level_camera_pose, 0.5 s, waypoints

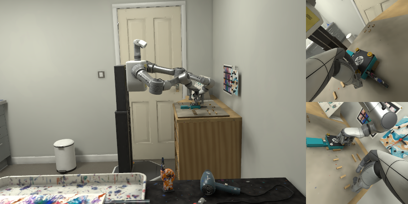R 334 413 2232, 0 100 0, 83 0 56, 6, tips 17 35 122, 18 67 124, 7 47 80, -10 44 71. L 423 494 2439, 1 100 -2, 88 -2 -47, 2, tips 18 -40 122, 18 -68 123, 7 -48 68, -11 -47 60. Base. Camera 1437, -1 18 98, 100 4 0
R583603808500600500583500556006t500500500i500500500m500500500r500500500 L606623860501600498588498453002t500500500i500500500m500500500r500500500 B500500500

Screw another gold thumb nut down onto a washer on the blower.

Rr500500499 L605623861502600500541499409000t500492497i501506498m500499500
